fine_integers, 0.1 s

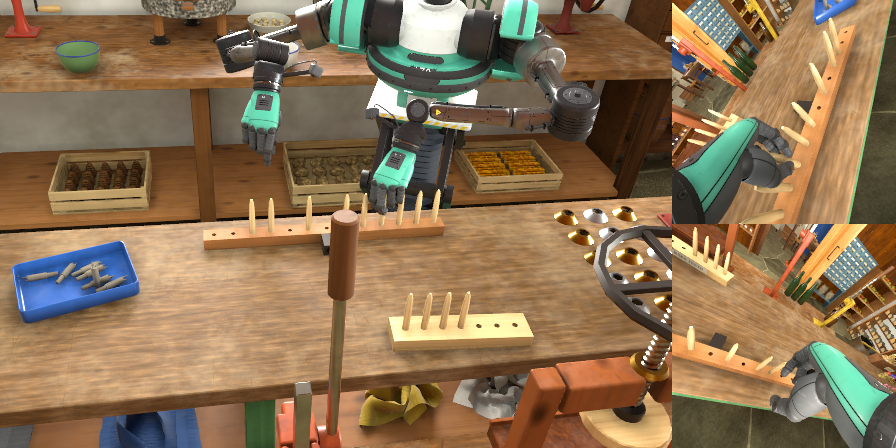R 490 -277 179, 0 0 -100, 99 14 0, 19, tips 15 23 125, 15 70 125, 6 44 74, -10 41 66, -21 39 59. L 456 -20 81, -5 1 -100, -96 27 5, 4, tips 16 -39 124, 22 -57 122, 3 -58 121, -10 -40 66, -21 -39 60. Base. Camera 1671 128 913, -79 -16 -59, -24 97 6
49039,-27659,17938,-20531,-23727,-19,1853,1524,2330,12459,1510,7006,12510,644,4359,7411,-976,4060,6571,-2109,3947,5915,45584,-2006,8064,18747,-24730,-566,362,1574,-3866,12398,2189,-5682,12245,348,-5774,12077,-980,-3996,6645,-2140,-3902,6008,0,0,0

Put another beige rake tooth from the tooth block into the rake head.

49027,-27662,17938,-20532,-23728,-22,1797,1530,2286,12457,1499,6973,12503,632,4295,7369,-981,4122,6532,-2084,3950,5929,45593,-2012,8089,18750,-24734,-563,195,1575,-3863,12398,2192,-5684,12244,343,-5775,12074,-982,-3997,6666,-2101,-3907,6048,1,-1,1
